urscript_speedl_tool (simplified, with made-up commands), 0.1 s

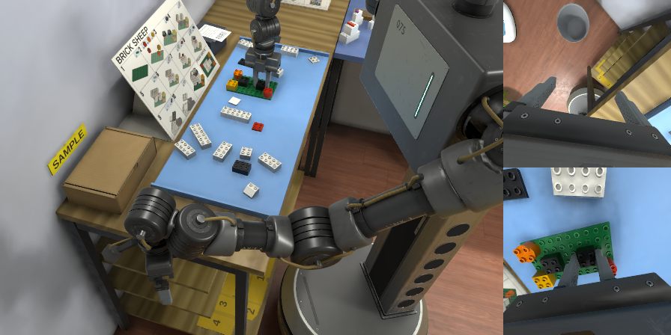R 62 893 1186, -1 100 -1, 95 0 -30, 30. L -156 815 428, 0 100 0, -18 0 98, 110. Base. Camera 927, 2 75 67, 100 -3 0

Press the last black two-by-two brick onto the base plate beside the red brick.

right: speedl(in_tool([0.000, 0.000, -0.039, 0.00, 0.00, 0.00]), a=5)
right: rq_move(255)
left: speedl(in_tool([0.000, 0.000, 0.000, 0.00, 0.00, 0.00]), a=5)
left: rq_move(0)
set_base([0.000, 0.000, 0.00])
